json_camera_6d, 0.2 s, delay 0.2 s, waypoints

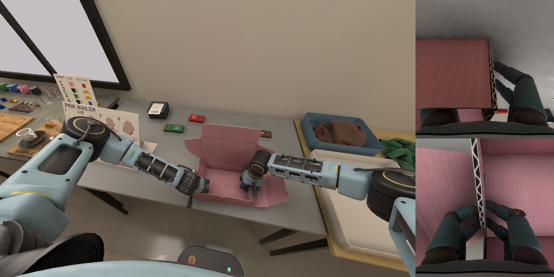R 190 227 687, 0 65 76, -99 -13 11, 0, tips 18 -7 129, 19 5 130, -19 6 129, -19 -6 130. L -50 216 685, 7 33 94, -99 -13 11, 40, tips 18 19 131, 19 -37 131, -19 -31 131, -19 21 131. Base. Camera 1483, 0 -66 -75
{"right": {"position": [0.190, 0.227, 0.687], "rotation": [-0.167, 0.749, -0.641, -0.986, -0.129, 0.106], "gripper": 0.000, "thumb": [0.018, -0.007, 0.129], "index": [0.019, 0.005, 0.130], "middle": [-0.019, 0.006, 0.129], "ring": [-0.019, -0.006, 0.130]}, "left": {"position": [-0.050, 0.216, 0.685], "rotation": [-0.159, 0.936, -0.315, -0.985, -0.129, 0.113], "gripper": 0.040, "thumb": [0.018, 0.019, 0.131], "index": [0.019, -0.037, 0.131], "middle": [-0.019, -0.031, 0.131], "ring": [-0.019, 0.021, 0.131]}, "base": [0.000, 0.000, 0.000]}

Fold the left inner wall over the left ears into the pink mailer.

{"right": {"position": [0.190, 0.232, 0.691], "rotation": [-0.164, 0.739, -0.653, -0.986, -0.123, 0.108], "gripper": 0.000, "thumb": [0.018, 0.019, 0.112], "index": [0.019, -0.032, 0.098], "middle": [-0.019, -0.031, 0.099], "ring": [-0.019, 0.032, 0.098]}, "left": {"position": [-0.056, 0.214, 0.685], "rotation": [-0.160, 0.934, -0.319, -0.985, -0.131, 0.110], "gripper": 0.033, "thumb": [0.018, 0.011, 0.131], "index": [0.019, -0.037, 0.131], "middle": [-0.019, -0.029, 0.131], "ring": [-0.019, 0.015, 0.131]}, "base": [0.000, 0.000, 0.000]}
